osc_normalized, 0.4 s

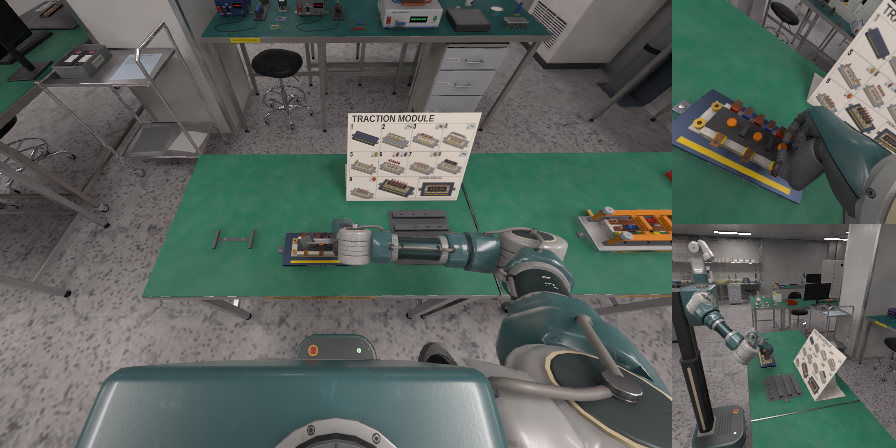R 413 1 57, -4 13 -99, 100 1 -3, 2, tips 18 33 106, 18 58 107, 7 43 68, -10 41 61, -21 40 55. Base. Head 0 60. Camera 119 -3 689, 50 0 -87, 0 -100 0

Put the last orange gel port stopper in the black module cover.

[0.003, -0.013, -0.016, 0.016, 0.001, 0.014, 1.00, 0.000, 0.000, 0.000, 0.000, 0.000, 0.000, 0.000, 0.000, 0.000, 0.000, 0.000, 0.000, 0.000, 0.000, 0.000, 0.000, 0.000, 0.000, 0.000, 0.000]
